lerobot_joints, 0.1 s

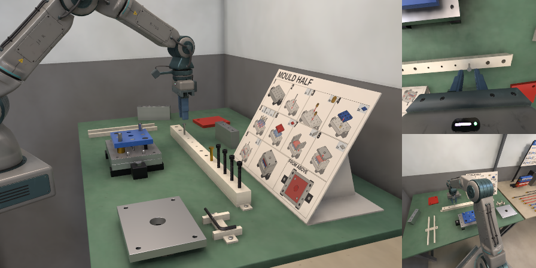R joints 25 39 15 85 -11 58 18, 620 -145 956, 0 0 -100, 42 91 0, 26. Torso joints 509. Base. Camera -189 -1102 1263, 65 70 -29, 73 -68 -3
{"j1.pos": 24.8, "j2.pos": 38.6, "j3.pos": 15.5, "j4.pos": 84.8, "j5.pos": -11.0, "j6.pos": 58.0, "j7.pos": 18.1, "grip.pos": 23, "t1.pos": 508.5, "forward.pos": 0.0, "left.pos": 0.0, "turn_left.pos": 0.0}

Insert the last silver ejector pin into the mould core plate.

{"j1.pos": 24.6, "j2.pos": 39.8, "j3.pos": 15.1, "j4.pos": 85.7, "j5.pos": -11.3, "j6.pos": 56.0, "j7.pos": 18.3, "grip.pos": 23, "t1.pos": 508.5, "forward.pos": 0.0, "left.pos": 0.0, "turn_left.pos": 0.0}
